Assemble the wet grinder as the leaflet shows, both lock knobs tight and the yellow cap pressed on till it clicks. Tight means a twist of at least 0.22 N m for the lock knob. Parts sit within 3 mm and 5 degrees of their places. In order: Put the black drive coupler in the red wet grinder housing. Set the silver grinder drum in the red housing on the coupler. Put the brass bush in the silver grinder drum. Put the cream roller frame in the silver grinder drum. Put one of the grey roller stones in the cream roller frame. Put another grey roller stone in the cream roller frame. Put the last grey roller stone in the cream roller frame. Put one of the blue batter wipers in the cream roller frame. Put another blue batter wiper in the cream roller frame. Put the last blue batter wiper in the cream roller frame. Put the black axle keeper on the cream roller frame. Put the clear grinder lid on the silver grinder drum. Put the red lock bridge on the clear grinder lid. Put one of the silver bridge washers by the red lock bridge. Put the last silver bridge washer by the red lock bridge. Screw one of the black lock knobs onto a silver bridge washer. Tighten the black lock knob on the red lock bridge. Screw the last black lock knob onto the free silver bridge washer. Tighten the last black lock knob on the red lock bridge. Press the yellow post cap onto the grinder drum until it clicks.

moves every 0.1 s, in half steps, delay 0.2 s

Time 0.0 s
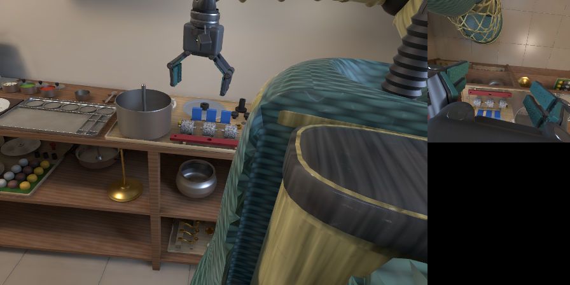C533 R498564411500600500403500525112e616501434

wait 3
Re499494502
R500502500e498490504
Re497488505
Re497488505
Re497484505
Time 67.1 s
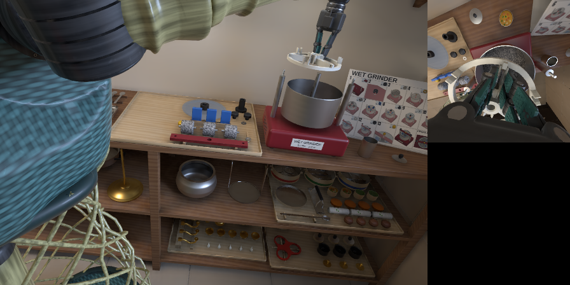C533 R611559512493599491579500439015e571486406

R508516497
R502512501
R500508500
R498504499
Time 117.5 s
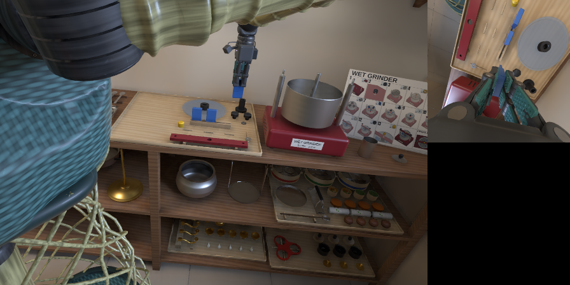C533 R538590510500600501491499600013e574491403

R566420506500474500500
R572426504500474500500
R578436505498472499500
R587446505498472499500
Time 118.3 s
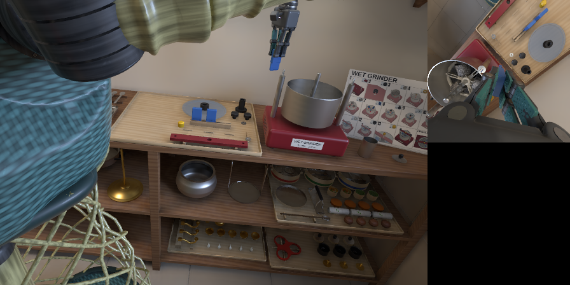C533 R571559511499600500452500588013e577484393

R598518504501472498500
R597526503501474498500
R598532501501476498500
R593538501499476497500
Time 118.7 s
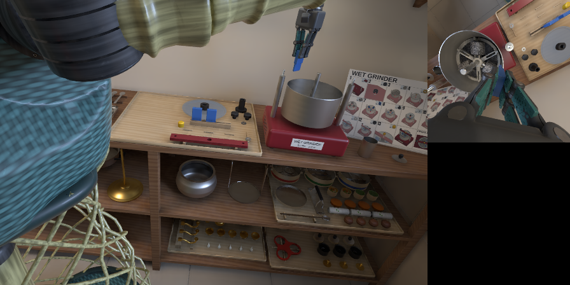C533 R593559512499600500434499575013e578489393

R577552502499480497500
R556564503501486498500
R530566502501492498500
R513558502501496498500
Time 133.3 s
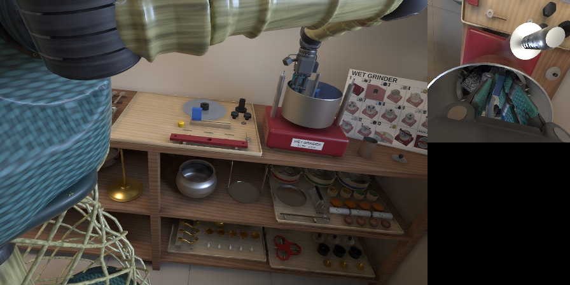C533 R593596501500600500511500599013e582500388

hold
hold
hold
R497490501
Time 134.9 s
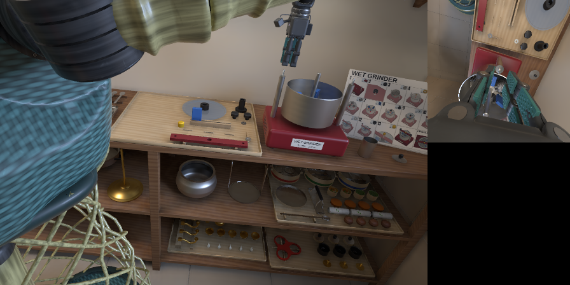C533 R575564502501600500510500599027e579482385

R404552509500498500500
R403550511502496501500
R403550511
R404552509499498502500
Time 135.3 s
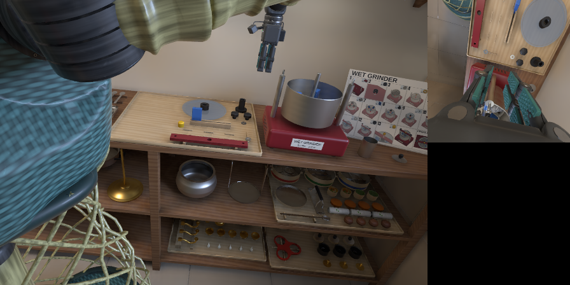C533 R554574505501600500509500600032e577483392

R404552509e483524549
R406550510500498500504e481522548
R404550509
R404548509502498501500
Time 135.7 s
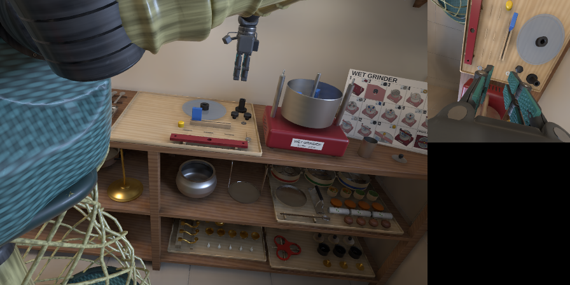C533 R533585507501600500507500600032e573486402

R404550509501496503500
R412554508
R418558509
R433560505500498500500
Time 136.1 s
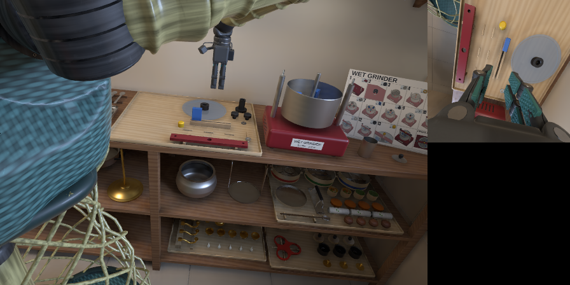C533 R513596509500600500505500600036e567490414

R456558503
R478550500
R491540500
R496526500
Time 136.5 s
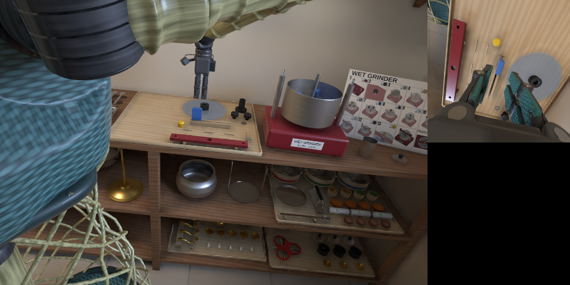C533 R498609511500600500504500600036e561496425

R497518501
R497512501
R500508500
R501504498
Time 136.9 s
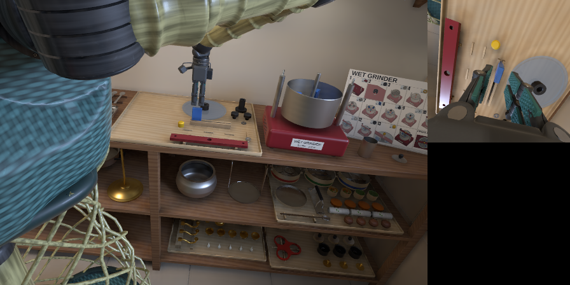C533 R497616511500600500504500600036e560500427

R500502500
hold
hold
R501498498
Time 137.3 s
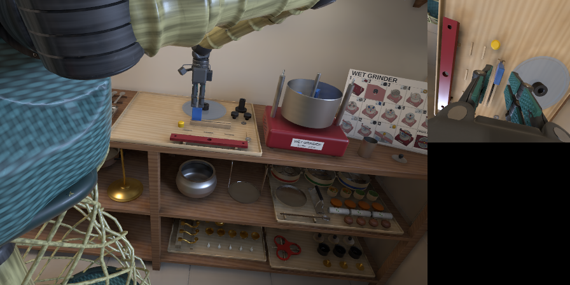C533 R497617511500600500504500600036e560501427

R500498500
R500500500
hold
hold
R499510502500502500500
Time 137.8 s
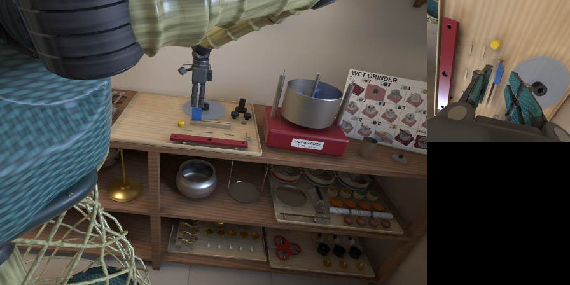C533 R497617511500600500504500600036e560501427

R497522501
R497532501500502500500
R498532499
R500526500
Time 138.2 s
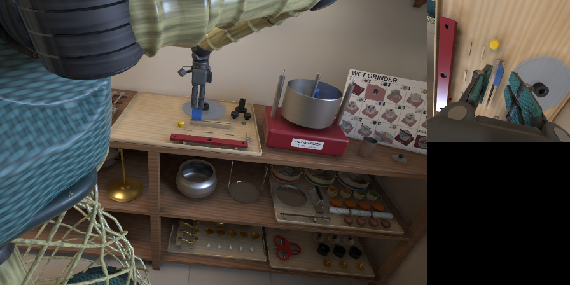C533 R497620511500600500505500600036e559503428

R500520500
R500514500
R500510500
R500508500
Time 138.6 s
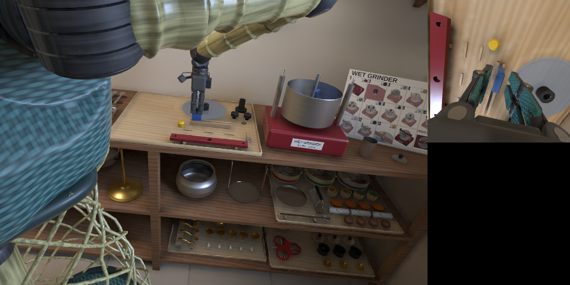C533 R497626511500600500505500600036e559506429

R498506499
hold
hold
R500500500500500500464
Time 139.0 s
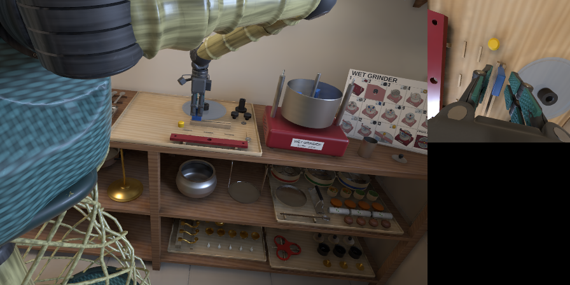C533 R497627511500600500505500600036e559507430

hold
hold
hold
hold
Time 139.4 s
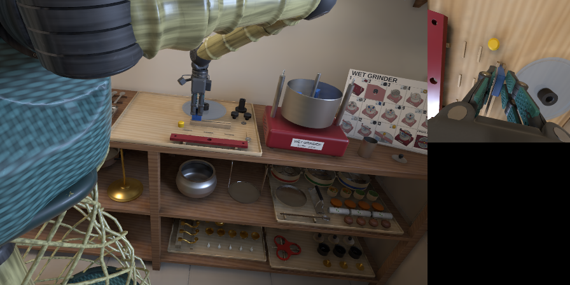C533 R497628511500600500505500600013e559507430

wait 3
R498482499
R500462500
R507436499500502500500
R515416496500504500500
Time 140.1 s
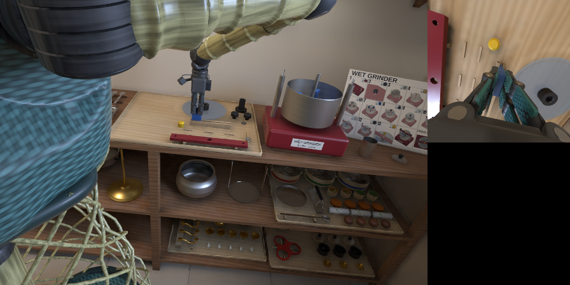C533 R497626511500600500505500600013e559507429

R533406492500510500500
R553410488500516500500
R571420483497520501500
R578426482497522501500
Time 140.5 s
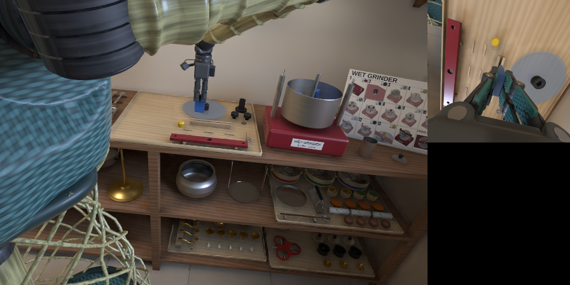C533 R500610510500600501509499600013e562496423

R582430482498524499500
R582430482500524500500
R580430481500524500500
R580430481498524499500
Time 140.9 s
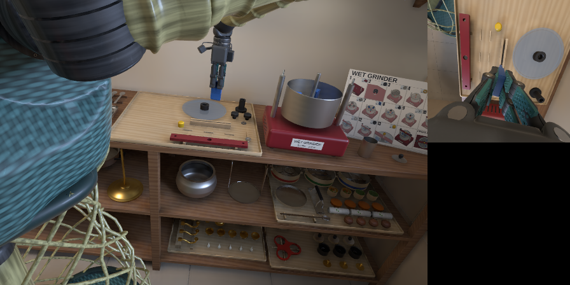C533 R517593506500600500525500597013e569487410

R582432482498524499500
R582432482498524499500
R583432480498526499500e516478444
R583434480499526497500e515482447
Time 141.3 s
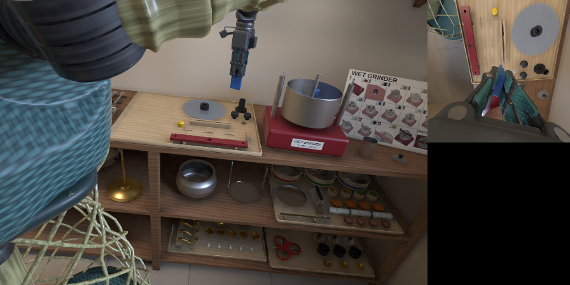C533 R535578502499600500542500591013e574480396

R587444480501524498500e513484451
R594452481500526500500
R599464479498526499500
R602476479498526499500
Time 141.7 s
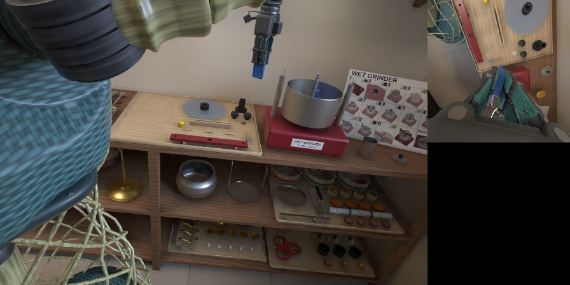C533 R553564497500600500559500581013e577475384

R604488479501528498500
R604498479501528498500
R604512479498526499500
R603522481498524499500
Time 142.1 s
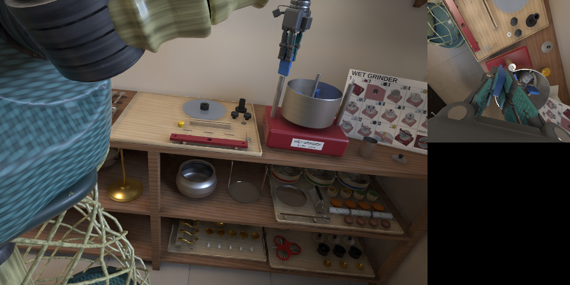C533 R576558493499600500574500567013e580475375

R602530483501524498500
R598536481501524498500
R587548482501520498500
R569562487501516498500
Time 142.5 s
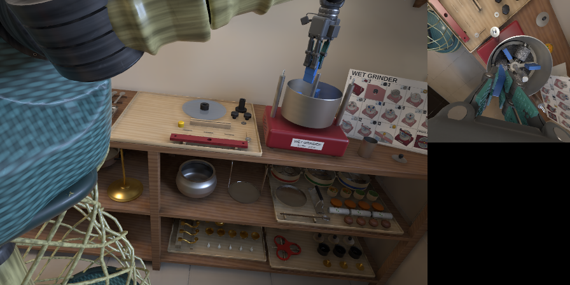C533 R599562488499600500586501552013e582480372

R542566492499510497500
R519562498499504497500
R504548502501502498500
R497534501
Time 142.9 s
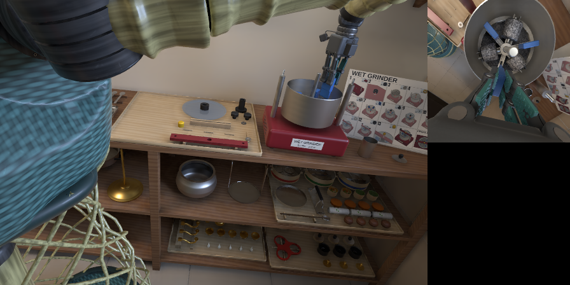C533 R614575484499600499591501541013e584487372

R497522501
R498516499
R498510499
R497506501
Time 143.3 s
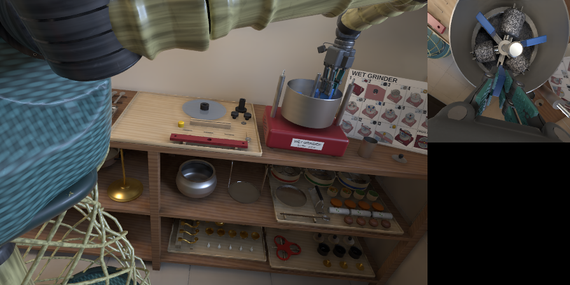C533 R615583484500600500592500540013e585491374

hold
hold
hold
hold
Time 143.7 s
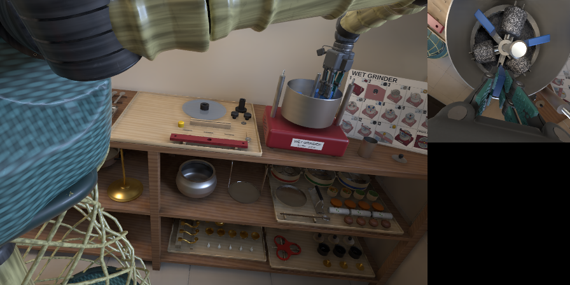C533 R615585484500600500592500540013e585492374

hold
R497508501
R496516500
R497520501
R499520502
R497522501
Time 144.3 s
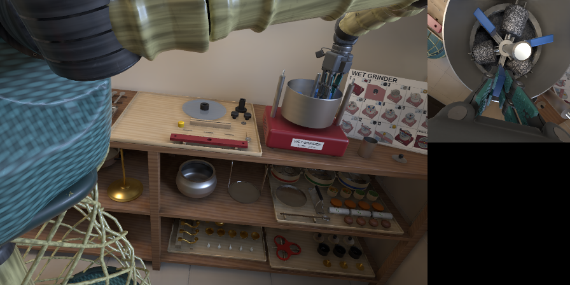C533 R615587484500600500592500540013e585492374

R498522499
R498522499
R500520500
R500514500
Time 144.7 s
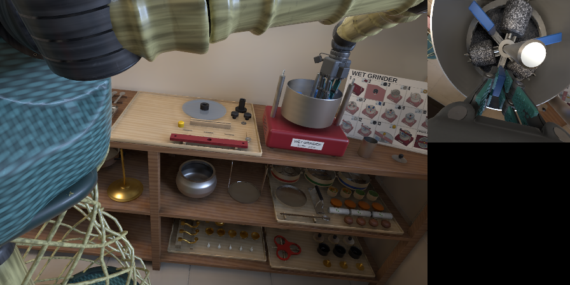C533 R615592485500600500592500540013e585495375

R500510500
R498506499
R498504499
hold
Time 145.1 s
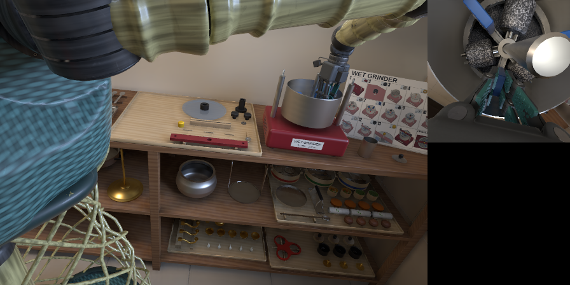C533 R615595485500600500592500540013e585496376

hold
hold
R498500499500500500511
hold
hold
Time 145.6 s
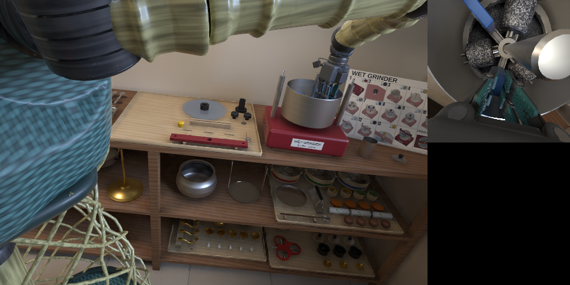C533 R615596484500600500592500540013e585497376

hold
R499490502
R499474502
R497448501
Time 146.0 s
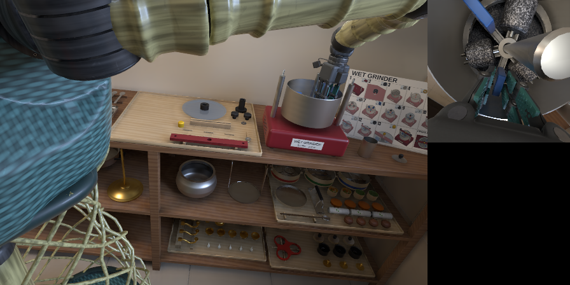C533 R615596484500600500592500540024e585497376

R497422501
R493404505
R487396514
R475400528500502500505
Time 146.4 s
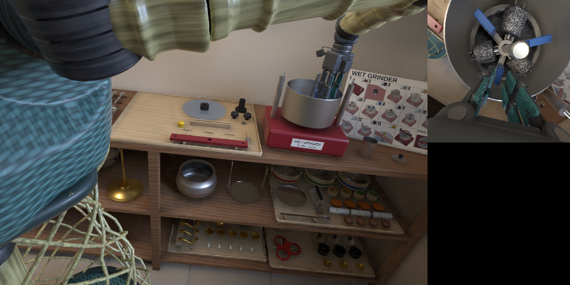C533 R615583484500600500592500540024e585492374

R460412545500504500500
R446432560498506499500
R437454569498506499500
R432472576500506500507
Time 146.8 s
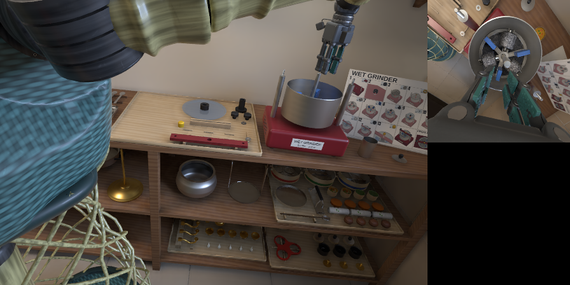C533 R608563492500600501593500538029e582482376

R428488578500506500500
R426502579500508500500
R425512581500508500500
R427522580500506500506
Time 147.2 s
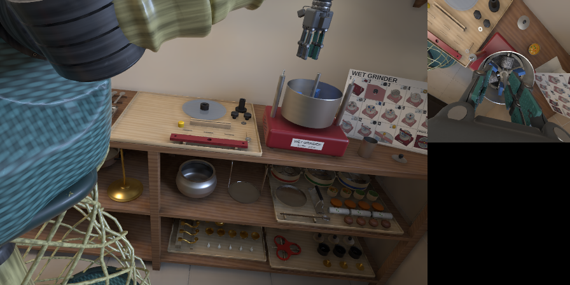C533 R593558508500600500594500533036e576478390

R429536577500506500500
R434548570502508501500
R439560566502508501500
R444570560501506498507
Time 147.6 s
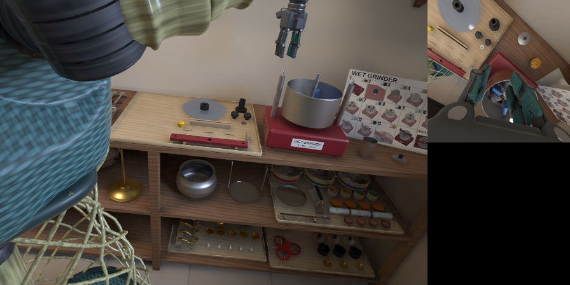C533 R578564526500600499596500528042e568481407

R449578555501506498500
R452582552503508499500
R454584549502508501500
R456584550502506501506
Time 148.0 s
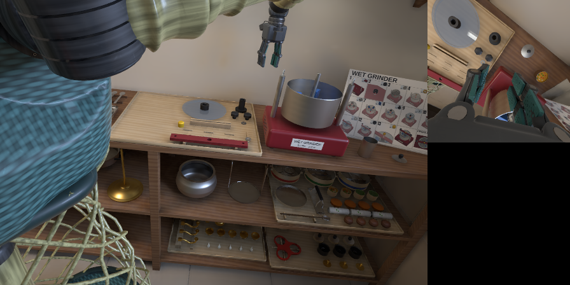C533 R566580539500600499597500523049e561489422

R456586550501506498500
R457586546501506498500
R459588542503506499500
R471582532
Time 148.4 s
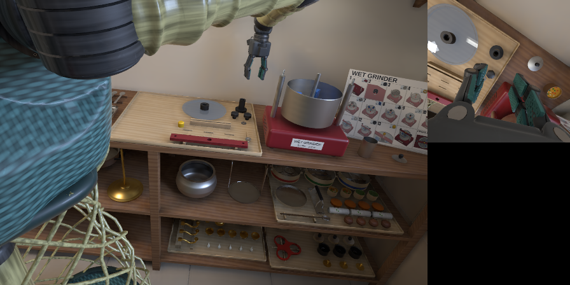C533 R557598550500600499598500518055e553502435

R481572520501502498500
R491556509501502498500
R496542505
R499528502
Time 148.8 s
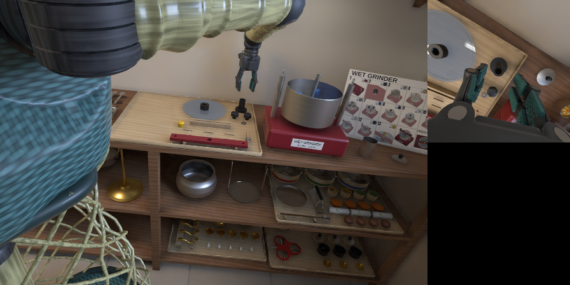C533 R551615556500600499599500515055e545515443

R500520500
R500514500
R500508500
R500504500
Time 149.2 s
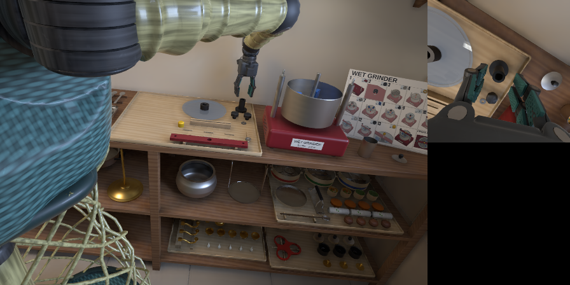C533 R551621557500600500599500515055e543520445

hold
hold
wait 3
R499508497
R500520496501500503500
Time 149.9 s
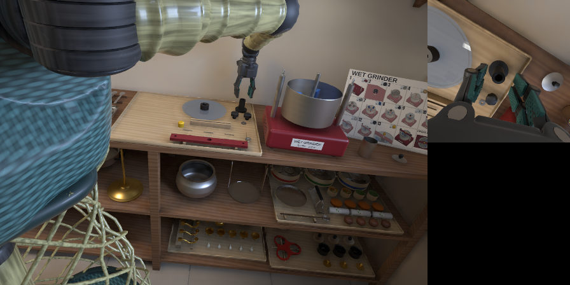C533 R551622557500600500599500515055e543521445

R499528497
R501530498
R498526499
R500518500
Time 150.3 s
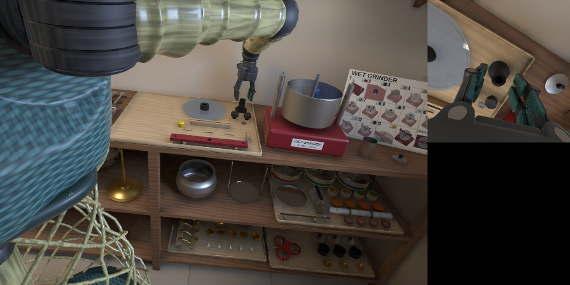C533 R551626556499600500599501515055e543523445

R500512500
R500510500
R498508499
hold
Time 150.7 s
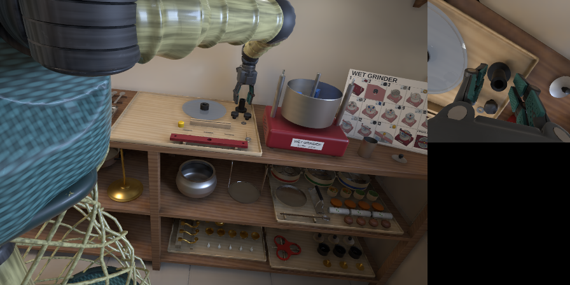C533 R551630556499600500599501515055e543527445

R500502500
hold
R500500500500500500460
R500500500500500500460
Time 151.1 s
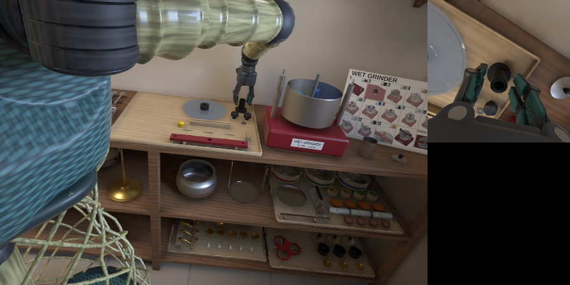C533 R551631556499600500599501515055e542528445

R498500499500500500460
R498498499500500500463
hold
hold
